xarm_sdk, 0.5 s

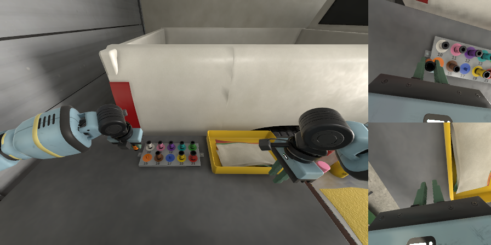R 393 -296 128, -1 0 -100, 100 0 -1, 15. L 547 212 92, 32 0 -95, -1 -100 0, 22. Base. Head 0 40. Camera 201 0 515, 77 0 -64, 0 -100 0
right.set_servo_cartesian([392.9, -295.7, 128.3, -179.5, -0.2, 90.1])
right.set_gripper_position(119)
left.set_servo_cartesian([547.5, 211.8, 92.0, -179.9, -18.4, -0.5])
left.set_gripper_position(169)
base.move(0.0, 0.0, 0.0)
head.move(-0.1, 40.0)

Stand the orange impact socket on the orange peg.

right.set_servo_cartesian([392.8, -295.5, 128.3, -179.5, -0.2, 90.1])
left.set_servo_cartesian([541.1, 174.3, 68.2, -179.9, -18.4, -3.0])
left.set_gripper_position(109)
head.move(-0.2, 40.0)
